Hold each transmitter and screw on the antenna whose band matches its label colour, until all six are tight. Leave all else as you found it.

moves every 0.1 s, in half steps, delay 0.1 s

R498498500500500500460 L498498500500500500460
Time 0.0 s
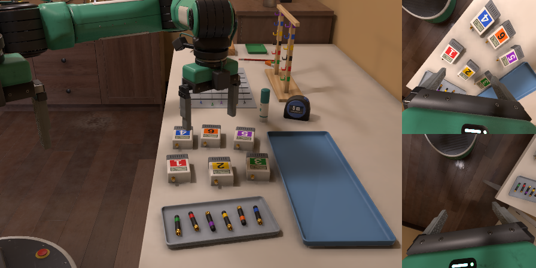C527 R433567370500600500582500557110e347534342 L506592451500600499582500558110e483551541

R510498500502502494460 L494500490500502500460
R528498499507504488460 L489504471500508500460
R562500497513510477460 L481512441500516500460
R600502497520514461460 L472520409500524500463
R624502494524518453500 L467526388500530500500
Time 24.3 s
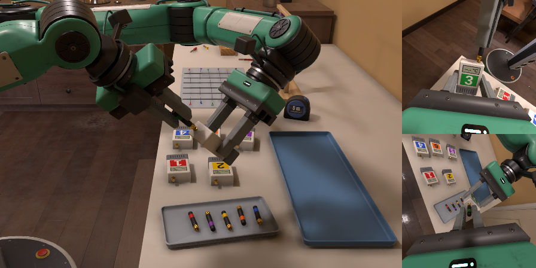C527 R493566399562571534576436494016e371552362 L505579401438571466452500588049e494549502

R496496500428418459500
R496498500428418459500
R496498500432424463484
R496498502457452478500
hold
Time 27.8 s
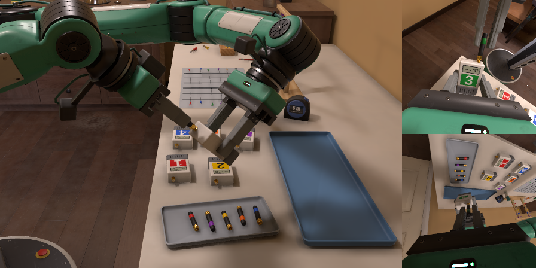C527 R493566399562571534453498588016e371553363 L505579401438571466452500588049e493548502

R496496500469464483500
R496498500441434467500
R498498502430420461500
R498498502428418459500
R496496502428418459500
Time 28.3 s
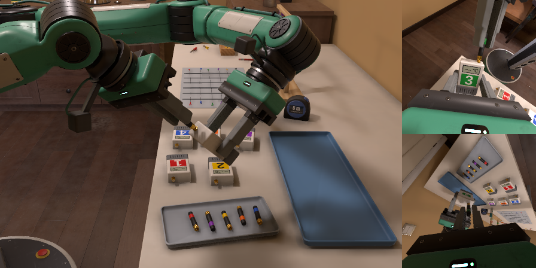C527 R494566399562571534423545546016e371553363 L505579401438571466452500588049e493548502

R496498500428418461500
R496498500428418461500
R496498502428418459500
R496496500428418459500
R496496500426418459500
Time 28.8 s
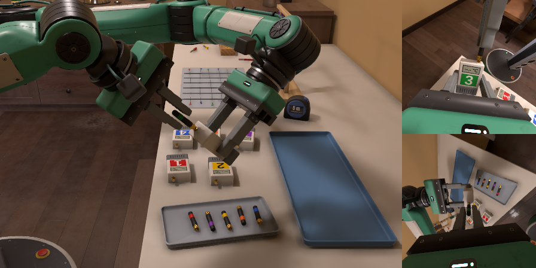C527 R493566399562571534451569446016e371553363 L505579401438571466452500588049e493548502

R496498502426418459500
R496498502428418461500
R498498500428418461500
R498498500428418459500
R496498502428418459500
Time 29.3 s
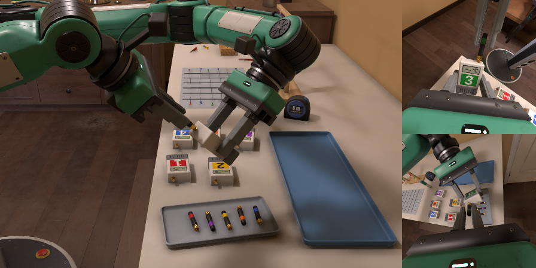C527 R494566399562571534534515407016e371552363 L505579401438571466452500588049e493548502

R496496502428418461500
R496496500426418461500
R496498500428418461500
R496498500428416461500
R496498502428416459500
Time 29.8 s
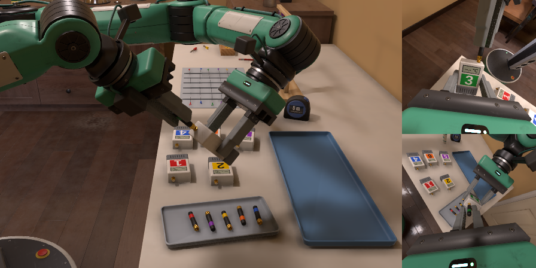C527 R493566399562571534579444473016e371552362 L505579401438571466452500588049e493548502

R496498502428418459500
R496498500428418461500
R498496500428418461500
R498496502432424463500
R496498502457454476500
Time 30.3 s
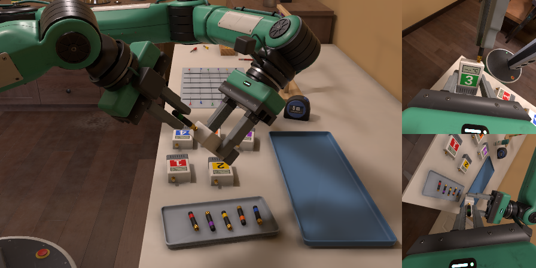C527 R493566399562571534534436569016e371552363 L505579401438571466452500588049e493548502

R496498500486484491500
R496498500
R496498502500500500500
R496498502500500500484
hold
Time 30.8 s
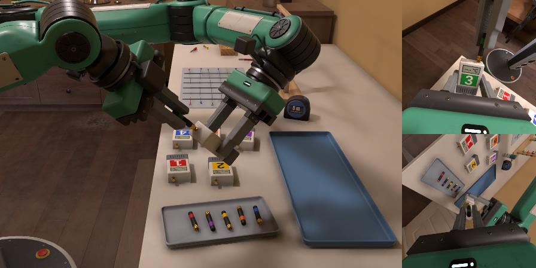C527 R493566399562571534520444580014e371552362 L505579401438571466452500588049e493548502

hold
hold
R498496500506506502500
R498496502531536517500
R496496502559566531500e508510506
R496498500568580537500
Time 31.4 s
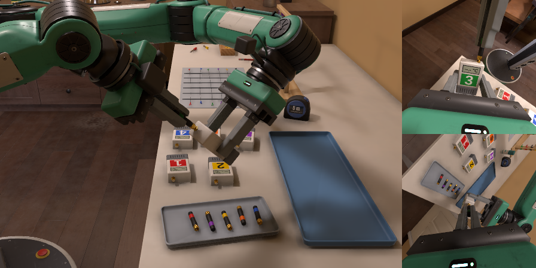C527 R493566399562571534533438571008e371552363 L505579401438571466452500588049e493548502

R496498500572582539500
R496498500572582539500
R496498500572582539500
R496498500572582539500
R496498500574582539500
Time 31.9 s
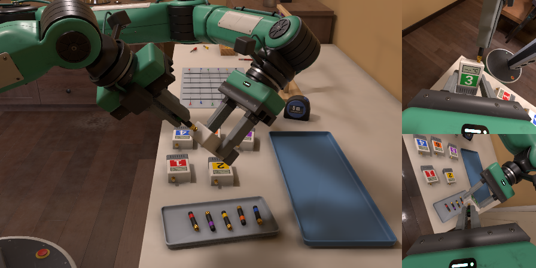C527 R493566399562571534578442477008e371553363 L504580401438571466452500588049e493548502

R496498502574582539500
R496498502572582539500
R496498502572582541500
R496498502572582541500
R494498502572582539500
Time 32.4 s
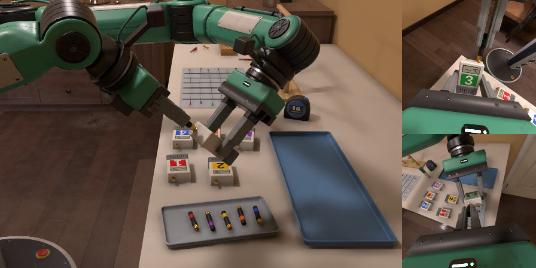C527 R494566399562571534537512408008e371553363 L504580401438571466452500588049e493548502

R494498502572582539500
R494498502574580539500
R496498504574580539500
R496498504574582541500
R496496504574582541500
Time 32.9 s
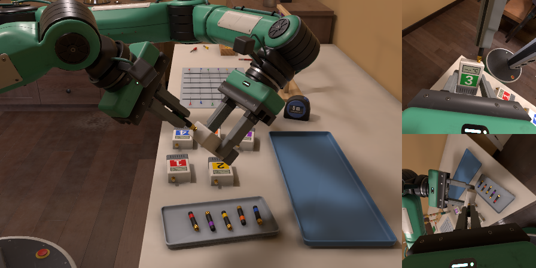C527 R494566398563570534454568443008e371553362 L504580401438571466452500588049e493548502

R496496504574580539500
R494498504572580539500
R496498504574582539500e504508506
R496496504574582539500
R496496502574580539500
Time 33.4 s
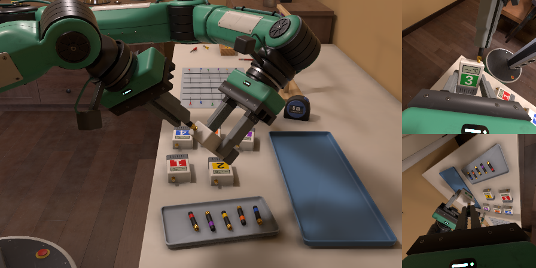C527 R494566399562571533423547543008e371553363 L505579402438571466452500588049e493548502

R496496502568574535510
R496496502543546522508
hold
R496498502502502500500
R496498502494494498500
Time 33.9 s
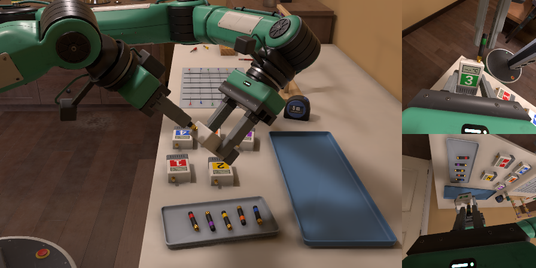C527 R494566399562571534453498588016e371553363 L505579401438571466452500588049e493549502

R496498500469466483500
R496498500441434467500
R496498500430420461500
R498496502428418461500
R498498502428418461500
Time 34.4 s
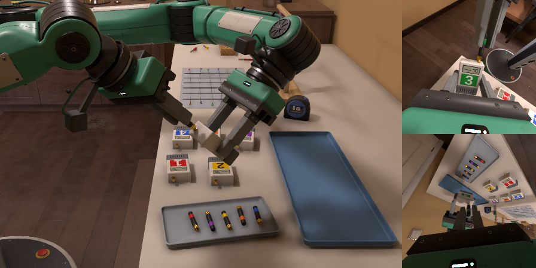C527 R493566399562571534426539555016e371553363 L505579401438571466452500588049e493549502

R496498502428418459500
R496498500428418459500
R496498500426418461500
R496496502428418461500
R496496502428418459500
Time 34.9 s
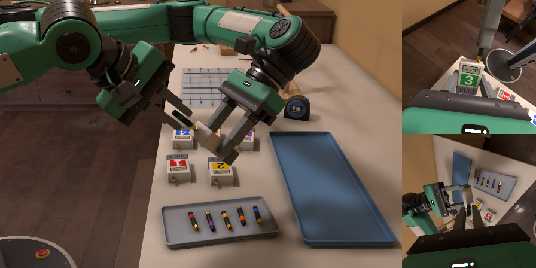C527 R493566399562571534444570455016e371553363 L505579401438571466452500588049e493549502

R496498500428418459500
R496498500428418461500
R498498500428418461500
R498498502428418459500
R496498502428418459500
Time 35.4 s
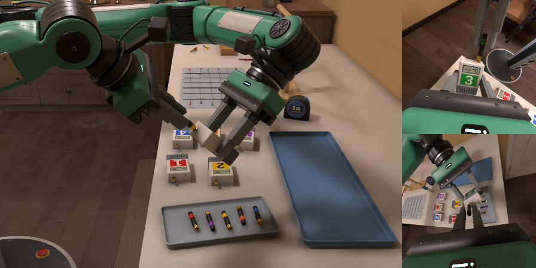C527 R494566399562571534526523406016e371552363 L505579401438571466452500588049e493549502

R496498500426418459500
R496496500426418461500
R496496500428418461500
R496498502428416461500
R496498500428416461500
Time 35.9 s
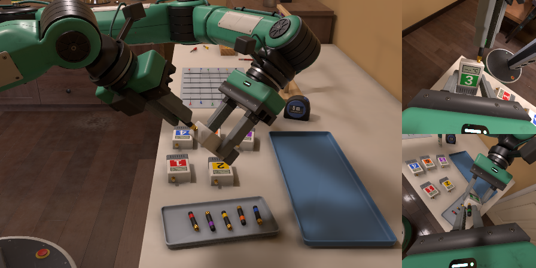C527 R493566399562571534578449463016e371552362 L505579401438571466452500588049e493549502

R498496502428418459500
R496498502428418459500
R496498500428418461500
R496498500432424463484
R496498502457452476500
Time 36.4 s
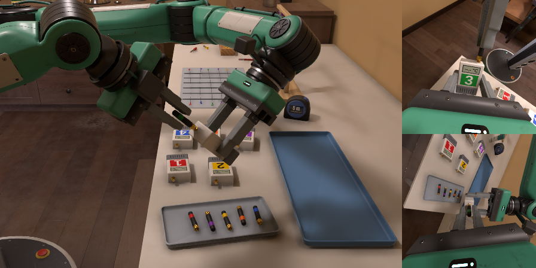C527 R493566399562571534541434562016e371552362 L505579401438571466452500588049e493549502

hold
hold
R498496502506506502500
R498496502531536517500
R496496500559566533500e508508508
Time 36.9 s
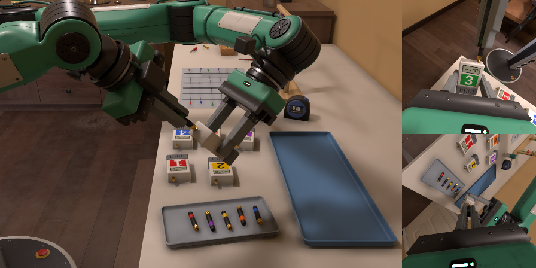C527 R493566399562571534522443579008e371552362 L505579401438571466452500588049e493549502

R496498500570580537500
R496498500572582539500
R496498500572582539500
R498498502572582539500
R496498502572582539500
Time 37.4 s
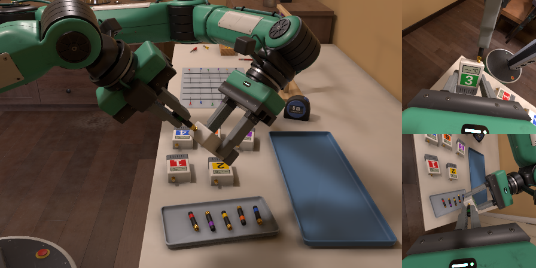C527 R494566399562571534576435498008e371553363 L505580401438571466452500588049e493548502

R496498500574582539500
R496498500574582539500
R496498502572582539500
R496498502572582539500
R496498502572582539500
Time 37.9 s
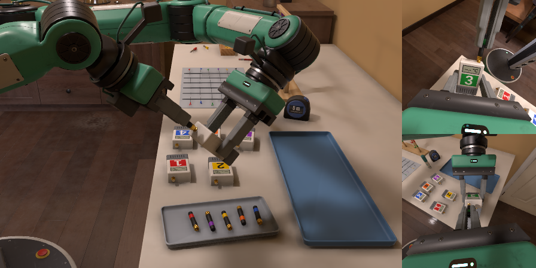C527 R494566399562571534551496414008e371553363 L504580401438571466452500588049e493548502

R496498502574582539500
R496498502574582539500
R494498502574580539500
R494498504572580539500
R496498504572582541500
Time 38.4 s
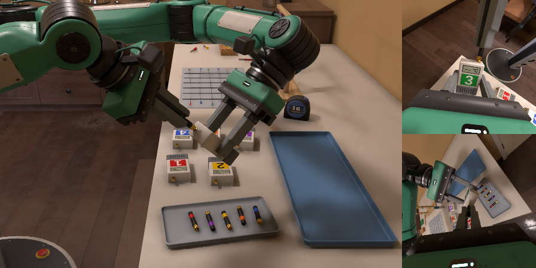C527 R494566399563570534469562428008e371553362 L504580401438571466452500588049e493548502

R496496504574582541500
R496498504574580539500
R496498504574580539500
R496496504574582539500
R496496504572582539500e506510508
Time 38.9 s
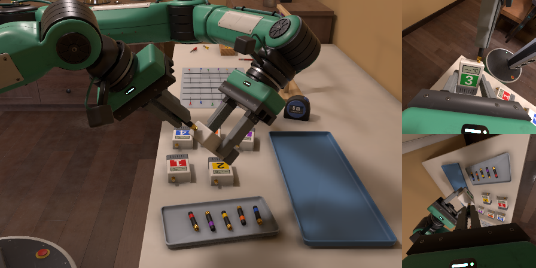C527 R494567399562571534422558524008e371553363 L505579402438571466452500588049e493548502

R496496504572580539500
R496498502568574535500
R496496502543546522500
R496496502516516507500
R496496502504502500500
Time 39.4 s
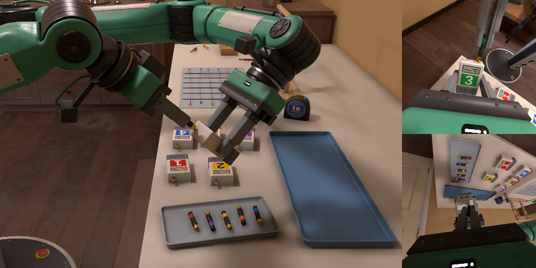C527 R494567399562571533452500588008e371554363 L505579401438571466452500588049e493548502

hold
R498496502500500500510
R498496502500500500508
R496498502
hold
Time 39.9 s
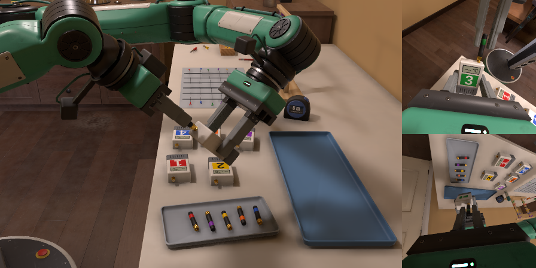C527 R494566399562571533454499589016e372553363 L505579401438571466452500588049e493548502

R496498500496494496500 L496496500
R496498500471466483500 L494494500
R496498500445436469500 L492492498
R496496500434424463500 L490490498
R498496502430422461500 L490488498
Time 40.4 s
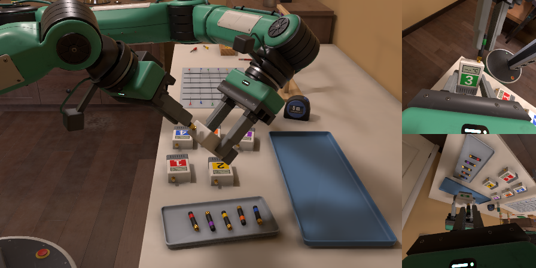C527 R494567399562571534430530565016e371554363 L504579401438571466452500588049e493548502

R496498502430422461500 L490488498
R496498502432422463500 L490488498
R496498500432422463500 L492490498
R498498500432422461500 L492492498
R496498500432422461500
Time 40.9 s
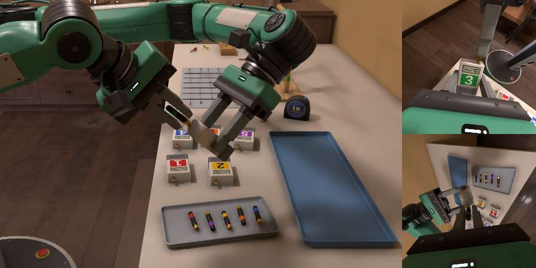C527 R494567399562571534435570472016e371553363 L502577400438571466452500588049e493547501

R496496500432422461500 L496494500
R496496502430422461500
R496498502430422461500
R496498500432422463500
R498498500432422463500
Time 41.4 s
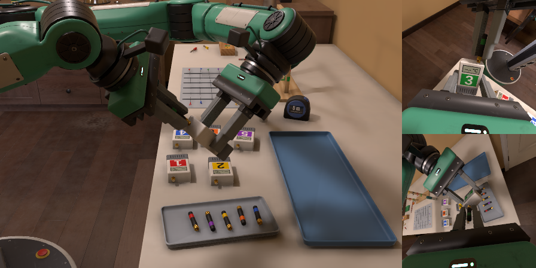C527 R493566399562571534507538408016e371553363 L502576400438571466452500588049e493547501

R498498502432422461500
R496498502432422461500
R496496500432422463500
R496496500432422463500
R496498502432422461500
